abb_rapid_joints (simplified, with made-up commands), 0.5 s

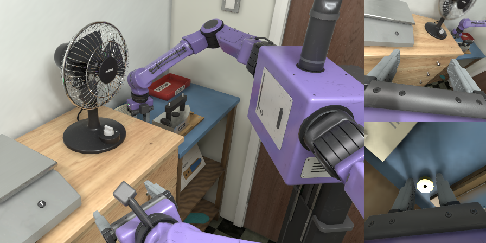R joints 100 73 52 94 -68 -72 -75, 466 -450 13, 0 0 -100, -91 -41 0, 42. L joints 136 88 46 103 -6 -67 138, 511 301 321, 35 -87 -36, -87 -44 22, 94. Torso joints 814. Base. Camera 495 757 775, -14 -84 -52, -99 13 5
T_ROB_R: MoveAbsJ [100.1,73.4,52.1,93.5,-68.5,-72.3,-75.1], v10, fine, tool0;
T_ROB_R: g_MoveTo 41.9;
T_ROB_L: MoveAbsJ [135.9,88.0,45.7,102.9,-6.1,-66.7,138.1], v10, fine, tool0;
T_ROB_L: g_MoveTo 94.0;
Set_torso [814.2];
Set_base [0.0,0.0,0.0];

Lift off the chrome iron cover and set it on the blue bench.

T_ROB_R: MoveAbsJ [103.8,75.8,53.4,96.3,-67.1,-78.9,-69.8], v30, fine, tool0;
T_ROB_L: MoveAbsJ [135.9,88.1,45.7,102.9,-6.2,-66.8,138.1], v10, fine, tool0;
Set_base [-0.2,0.0,0.0];
